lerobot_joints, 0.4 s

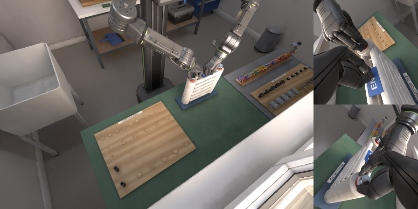R joints 81 41 -111 90 117 -37 -57, 490 -108 1029, 0 0 -100, 7 100 0, 18, tips 12 24 103, 22 51 104, 10 58 105, -8 35 48, -18 35 43. L joints 80 22 -112 82 106 -28 -33, 503 -15 1015, 0 -1 -100, -17 99 -1, 0, tips 12 -38 102, 19 -37 103, 3 -36 102, -8 -36 47, -18 -35 43. Torso joints 927. Base. Camera 885 -583 1642, -46 29 -84, 51 86 2
{"right_j1.pos": 81.3, "right_j2.pos": 41.0, "right_j3.pos": -111.0, "right_j4.pos": 89.9, "right_j5.pos": 117.1, "right_j6.pos": -36.5, "right_j7.pos": -57.1, "right_grip.pos": 23, "right_thumb_x.pos": 11.5, "right_thumb_y.pos": 23.8, "right_thumb_z.pos": 103.5, "right_index_x.pos": 21.8, "right_index_y.pos": 50.6, "right_index_z.pos": 104.4, "right_middle_x.pos": 10.5, "right_middle_y.pos": 58.4, "right_middle_z.pos": 105.4, "right_ring_x.pos": -8.2, "right_ring_y.pos": 34.6, "right_ring_z.pos": 47.8, "right_little_x.pos": -18.3, "right_little_y.pos": 34.9, "right_little_z.pos": 42.9, "left_j1.pos": 79.9, "left_j2.pos": 22.3, "left_j3.pos": -112.5, "left_j4.pos": 82.1, "left_j5.pos": 105.9, "left_j6.pos": -28.2, "left_j7.pos": -33.4, "left_grip.pos": 0, "left_thumb_x.pos": 11.5, "left_thumb_y.pos": -38.4, "left_thumb_z.pos": 102.0, "left_index_x.pos": 19.1, "left_index_y.pos": -37.3, "left_index_z.pos": 103.3, "left_middle_x.pos": 3.0, "left_middle_y.pos": -36.1, "left_middle_z.pos": 102.3, "left_ring_x.pos": -8.1, "left_ring_y.pos": -35.9, "left_ring_z.pos": 46.9, "left_little_x.pos": -18.5, "left_little_y.pos": -35.3, "left_little_z.pos": 42.8, "t1.pos": 927.3, "forward.pos": 0.0, "left.pos": 0.0, "turn_left.pos": 0.0}

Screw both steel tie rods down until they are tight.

{"right_j1.pos": 81.0, "right_j2.pos": 40.7, "right_j3.pos": -110.5, "right_j4.pos": 88.8, "right_j5.pos": 117.8, "right_j6.pos": -37.2, "right_j7.pos": -57.9, "right_grip.pos": 0, "right_thumb_x.pos": 20.5, "right_thumb_y.pos": 54.7, "right_thumb_z.pos": 88.5, "right_index_x.pos": 17.2, "right_index_y.pos": 37.9, "right_index_z.pos": 98.9, "right_middle_x.pos": 4.5, "right_middle_y.pos": 34.4, "right_middle_z.pos": 93.4, "right_ring_x.pos": -8.2, "right_ring_y.pos": 34.7, "right_ring_z.pos": 47.7, "right_little_x.pos": -18.1, "right_little_y.pos": 34.9, "right_little_z.pos": 42.6, "left_j1.pos": 78.1, "left_j2.pos": 21.6, "left_j3.pos": -112.3, "left_j4.pos": 79.9, "left_j5.pos": 106.3, "left_j6.pos": -28.4, "left_j7.pos": -35.3, "left_grip.pos": 0, "left_thumb_x.pos": 13.9, "left_thumb_y.pos": -50.8, "left_thumb_z.pos": 96.4, "left_index_x.pos": 17.7, "left_index_y.pos": -33.8, "left_index_z.pos": 101.7, "left_middle_x.pos": 4.4, "left_middle_y.pos": -33.5, "left_middle_z.pos": 101.0, "left_ring_x.pos": -8.2, "left_ring_y.pos": -35.6, "left_ring_z.pos": 47.1, "left_little_x.pos": -18.1, "left_little_y.pos": -34.8, "left_little_z.pos": 43.1, "t1.pos": 926.3, "forward.pos": 0.0, "left.pos": 0.0, "turn_left.pos": 0.0}
